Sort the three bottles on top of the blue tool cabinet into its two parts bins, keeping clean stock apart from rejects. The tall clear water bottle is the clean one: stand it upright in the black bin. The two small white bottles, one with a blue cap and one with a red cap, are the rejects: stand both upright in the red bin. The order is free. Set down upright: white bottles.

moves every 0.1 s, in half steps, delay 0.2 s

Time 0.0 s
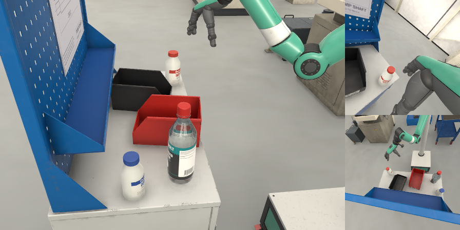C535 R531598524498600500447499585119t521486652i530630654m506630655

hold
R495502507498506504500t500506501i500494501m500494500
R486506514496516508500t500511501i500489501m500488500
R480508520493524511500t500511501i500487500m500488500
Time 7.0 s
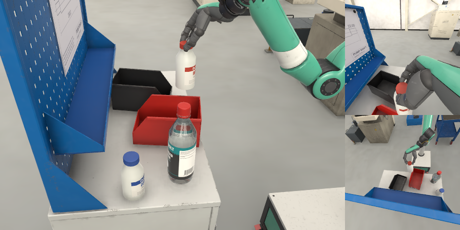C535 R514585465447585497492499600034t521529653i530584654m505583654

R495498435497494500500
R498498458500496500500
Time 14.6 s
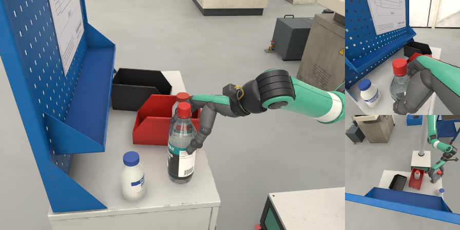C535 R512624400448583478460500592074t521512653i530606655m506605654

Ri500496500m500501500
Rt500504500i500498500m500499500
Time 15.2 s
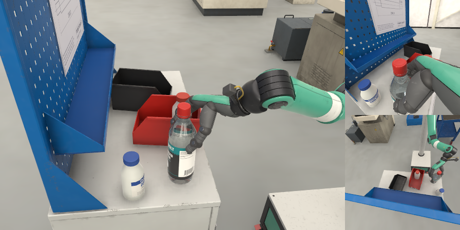C535 R512624400449583478460500592068t522514653i530602655m506603654

Ri499484498
hold
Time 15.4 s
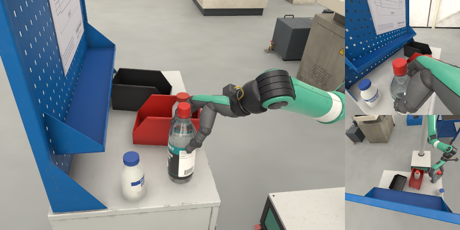C535 R512624400449583478460500592066t521515653i530601655m506602654

hold
R500480500
R500458503
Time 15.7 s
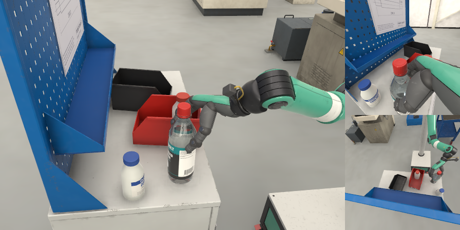C535 R512624400448583478460500592066t521515653i530600655m506601654

R491430512500502500500
R484408525500506500500
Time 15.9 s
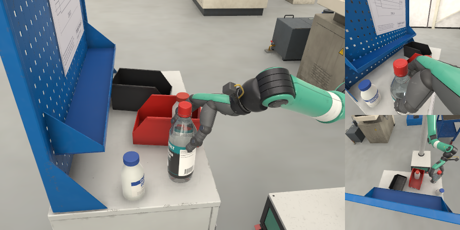C535 R512622400449583478460500592066t520515653i529600655m506601654

R477402539500510500500
R472406548500512500500
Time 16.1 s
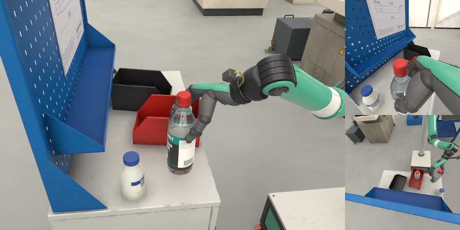C535 R511614402449583479461500592066t520515653i529600655m506601654

R466414557500514500500
R465420566500514500500t504525497
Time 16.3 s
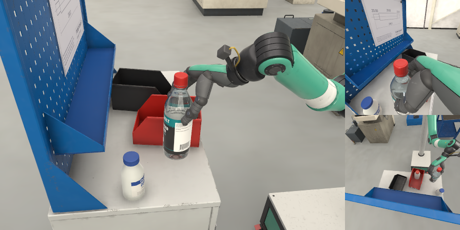C535 R507601408448583481466500594066t520515653i529600655m506601654

R467432574500516500500
R465444581501518502500
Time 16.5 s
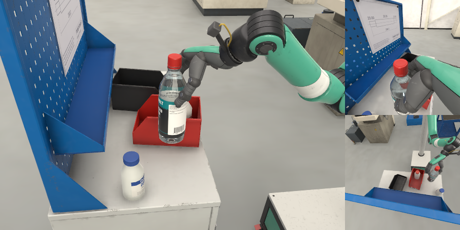C535 R504594414447583483471500596066t520515653i529600655m506601654

R464460590501518502500
R465470594500518500500
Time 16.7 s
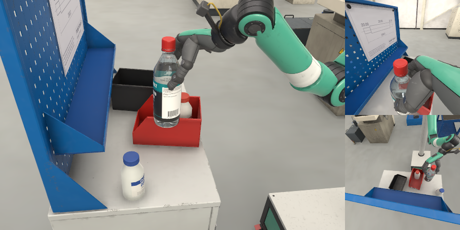C535 R500587423446583487477500597066t520515653i529600655m506601654

R467482597500518500500
R469490596501518502500
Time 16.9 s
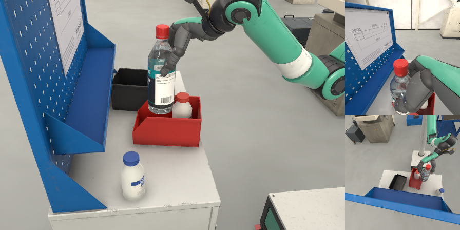C535 R496584433445583491483500599066t521515653i529600655m506601654

R468496599501518502500
R468498599501518502500
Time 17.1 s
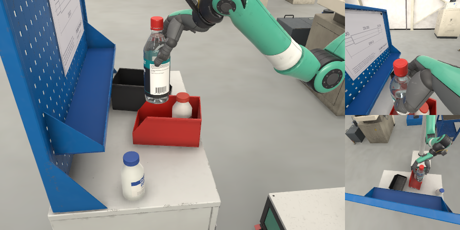C535 R492583444445583494490500600066t521515653i529600655m506601654

R468502599501516502500
R470504598501516502500
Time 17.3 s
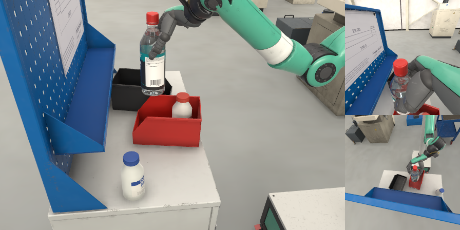C535 R488583456444583498497500600066t521515653i529600655m506601654

R471504599500516500500
R470504598500514500500
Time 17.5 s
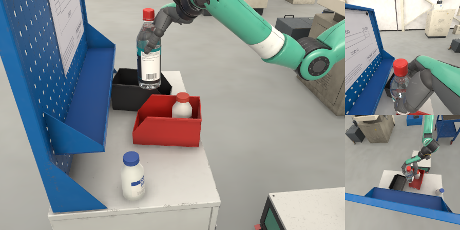C535 R485584467444583502503500600066t521515653i529600655m506601654

R472504594501512502500
R474504584501510502500
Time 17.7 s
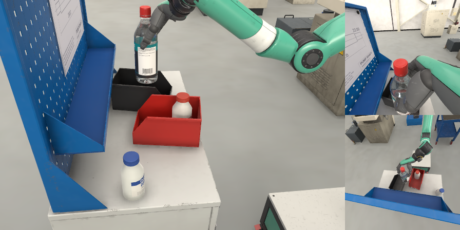C535 R481585478445583505509500600066t521515653i529600655m506601654

R481502563501506502500
R488498543501504502500
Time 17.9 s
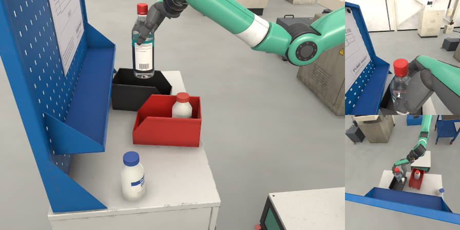C535 R477586491445583508515500599066t521515653i529600655m506601654

R495498519
hold
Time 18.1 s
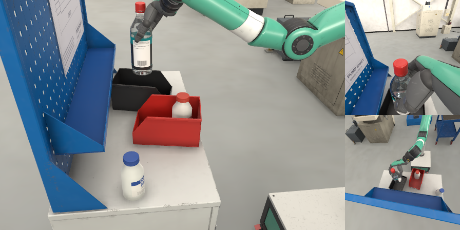C535 R476586496445583509516500599066t521515653i529600655m506601654

hold
R500494497
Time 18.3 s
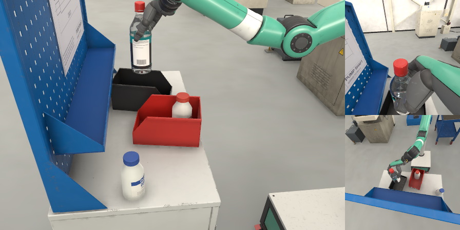C535 R476587497445583509516500599066t521515653i529600655m506601654

hold
hold
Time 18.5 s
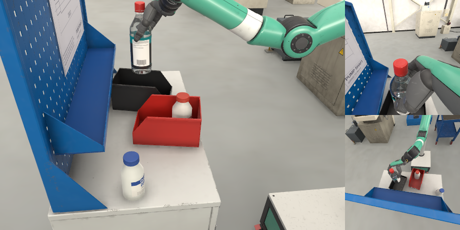C535 R476586497445583509516500599066t521515653i529600655m506601654

hold
R500494497
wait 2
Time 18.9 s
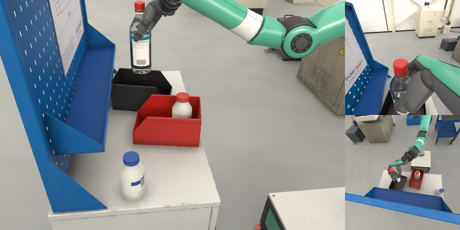C535 R476586497445583510516499599066t521515653i529600655m506601654

hold
R501516502
R501538502497500500500
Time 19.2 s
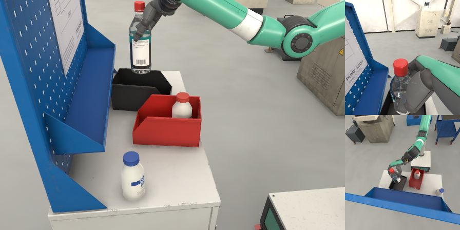C535 R475586497445583510516499599066t521515653i529600655m506601654

R501566502
R501584502
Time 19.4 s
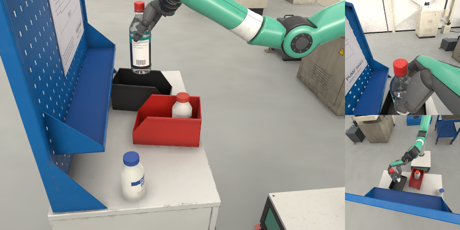C535 R475588497445583509516499599066t521515653i529600655m506601654

R503598500
R502596499500500500500
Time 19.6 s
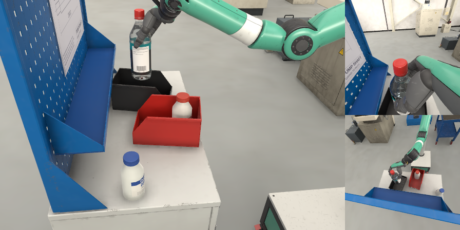C535 R475595497445583508516501599066t521515653i529600655m506601654

R502578499
R502556499
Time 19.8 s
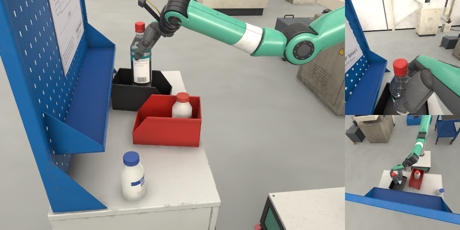C535 R475609497445583508516501599066t521515653i529600655m506601654

R503536500
R500526500t503519498i500489499m500493499
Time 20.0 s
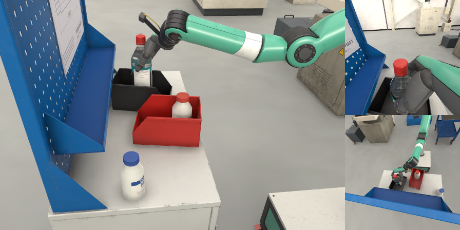C535 R475616497446583508516501599066t521515653i529600655m506601654

R500510500t501506500i500496500m500498500
Rt500499500i500501500m500501500
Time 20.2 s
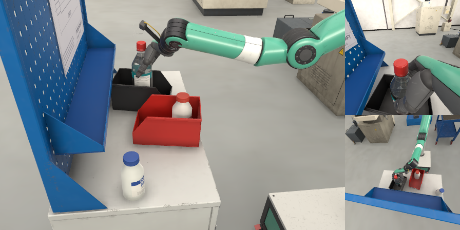C535 R475622497445583508516501599066t521515653i529600655m506601654

Ri500501500m500501500
Rt500499500i500502500m500502500
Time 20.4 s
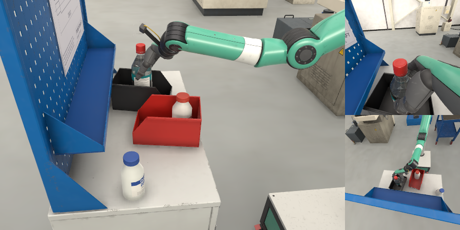C535 R475623497445583509516501599067t521514653i529601655m506601655

Rt500499500i500502500m500502500
Rt500496500i500505500m500506500
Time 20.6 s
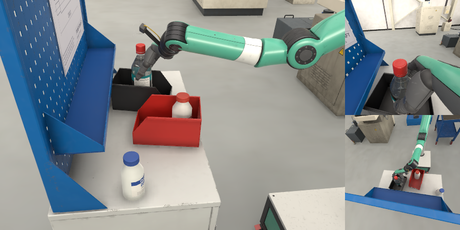C535 R475623497445583509516501599071t521512653i529602655m506603655

Rt501491500i500509500m500509500
hold
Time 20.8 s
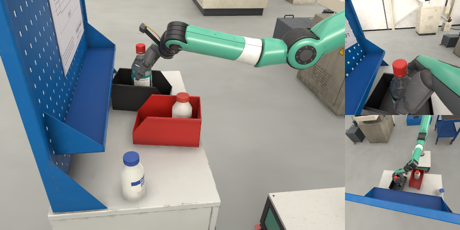C535 R475623497445583508516501599073t521511653i529604655m505604655

Rt500496500
hold
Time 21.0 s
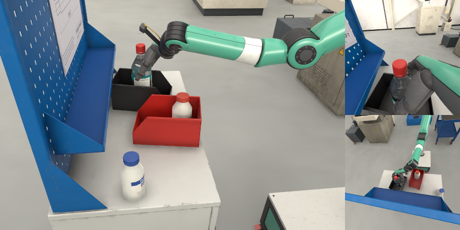C535 R475623497445583508516501599085t521505653i530610655m505610655

Rt500501500
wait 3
R500500500
R501502502
hold
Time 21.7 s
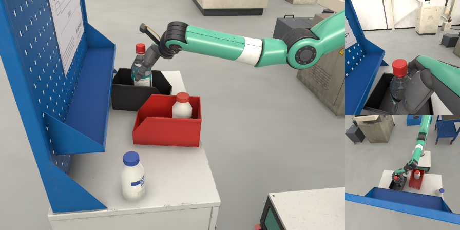C535 R475623497445583508516501599088t521504653i530612655m505612655

hold
hold
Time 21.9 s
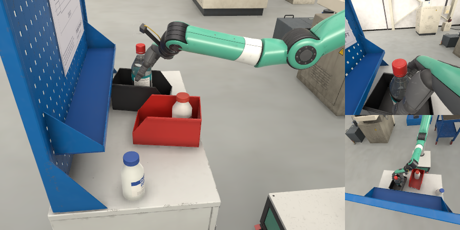C535 R476623497445583508516501599088t521504653i530612655m505612655

R509484498t500496500i500504500m500504500
R519468495
R536458487500504500500
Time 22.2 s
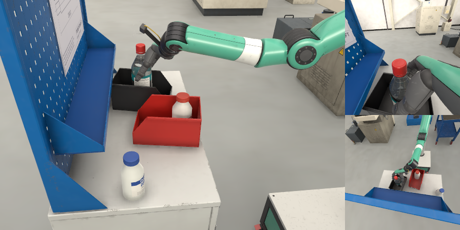C535 R476623497445583508516501599088t521504653i530612655m505612655

R547452473499506498500t500503500i500497500m500497500
R554458449500508497500t500509500i500491500m500491500
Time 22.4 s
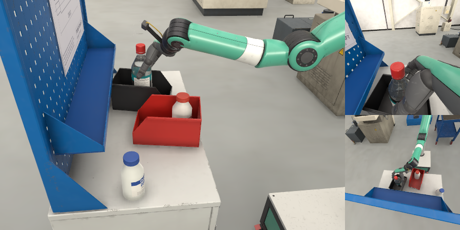C535 R479618496445583509517501599095t521500653i530616655m505616655

R554470429500510497500t500511500i500488500m500488500
R542482411500510497500t500511500i500490500m500489500
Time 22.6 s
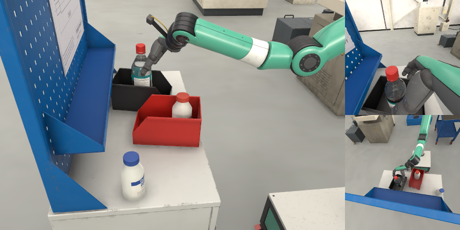C535 R483614494445583509518501598094t521501653i530615655m505615655

R528490404500506497500t500505500i500498500m500499500
R515496399500504497500t500499500i500499500m500499500
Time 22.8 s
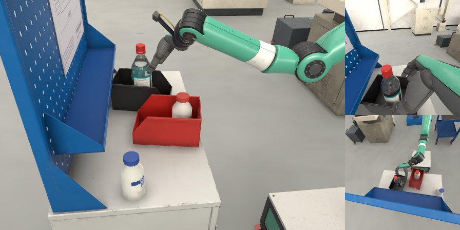C535 R489610486446584511522501598079t521508653i530607655m505607655

R507496395499502496500t500499500
R502498396499498496500t500508500i500493500m500495500
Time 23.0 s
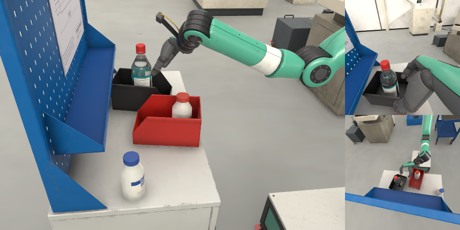C535 R493609476447584513524501597070t521513653i529603655m505603655

R499500399500492497500t500501500i500498500m500498500
R496498398499486498500t500503500i500497500m500498500
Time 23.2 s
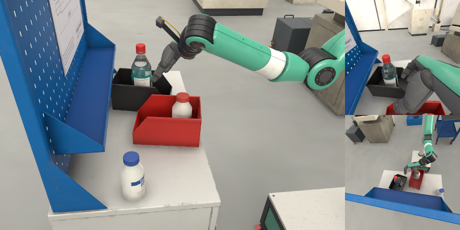C535 R493609464448584513525500597072t521511653i530603655m505604655

R495500400498482497500t500499500i500502500m500501500
R493502401500478497500
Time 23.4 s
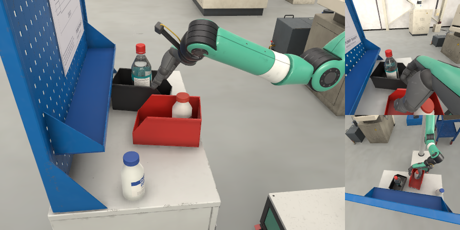C535 R493609450448585512521500598065t521515653i529600655m505601655

R493500401499472498500
R494498403499468498500
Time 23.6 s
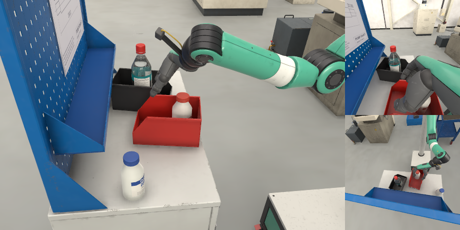C535 R493609441449585508516500599065t521515653i529600655m505601655

R493500404499466498500
R491502405499466498500
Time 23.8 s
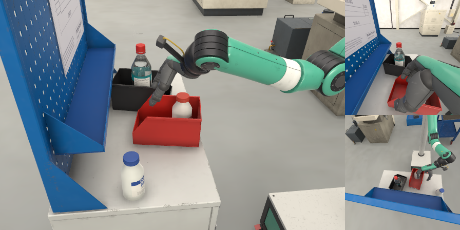C535 R492609427449586502503500600066t521515654i529601655m505602655

R493502407499466498500
R491502405500464500500
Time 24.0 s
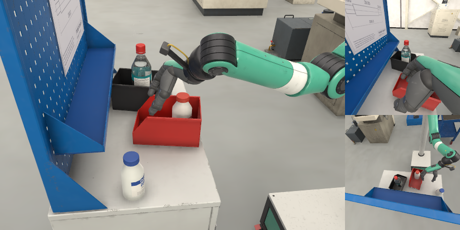C535 R491609418450586497493500600066t521515654i529601655m505602655

R490504406498466501500
R488510420498472501500
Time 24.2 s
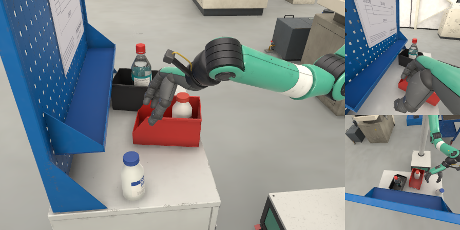C535 R490609407451587490480500598066t521515654i529601655m505602655

R486518437500478500500
R485524461
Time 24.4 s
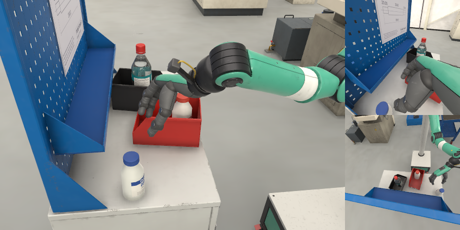C535 R489610396453587484467500595066t521515654i529601655m505602655

R486524483498496501500
R492516496
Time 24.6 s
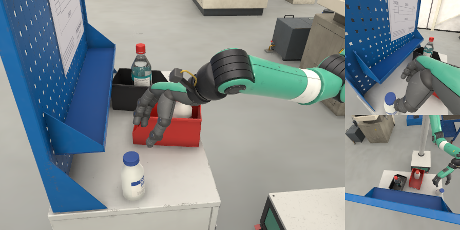C535 R488612389455587480459499591066t521515654i529601655m505602655

hold
hold
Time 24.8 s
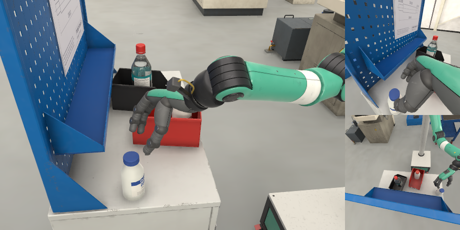C535 R486614386455587480458499591066t521515654i529601655m505602655

hold
R492514496t500505500i500495500m500495500
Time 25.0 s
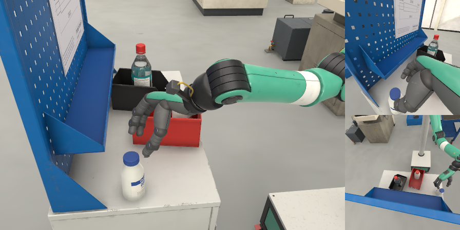C535 R486615386455587479458500591066t521515654i529601655m505602655

R484530492
R478540492i500495500m500495500
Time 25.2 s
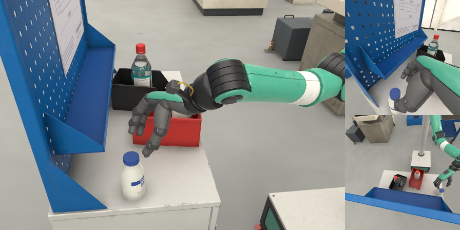C535 R485616386454587479458500591066t521515654i529601655m505602655

R477542490t500504500i500496500m500495500
R481538492t500502500i500498500m500499500
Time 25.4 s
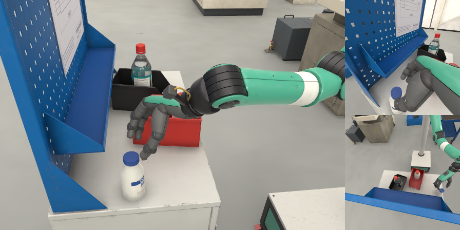C535 R483620385455587479458500591058t521519654i529597655m506597655

R488526494t500510499i500493499m500497499
R493512498t500501500i500498500m500499500
